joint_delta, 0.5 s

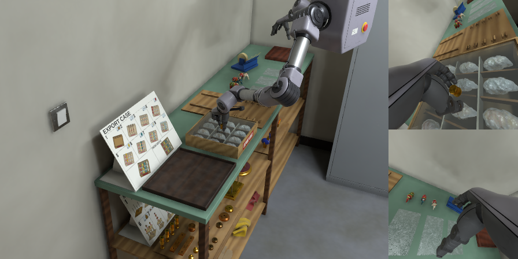R joints -47 140 122 8 -28 133, 507 -299 345, 0 0 -100, 100 0 0, 96, tips 15 -12 123, 26 105 124, 5 106 125, -16 106 122, -40 102 103. L joints -30 46 106 64 -38 -37, 320 414 78, 3 -1 -100, -82 57 -3, 39, tips 15 -17 124, 23 -72 125, 5 -71 125, -11 -40 65, -27 -38 59. Torso joints 670. Base. Camera -817 1705 1081, 62 -59 -51, -69 -72 0

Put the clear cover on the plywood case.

R500501500500500501500t500500500 L393670603464610690494t500494501i500500500m500500500r500500500l500500500 B500500500
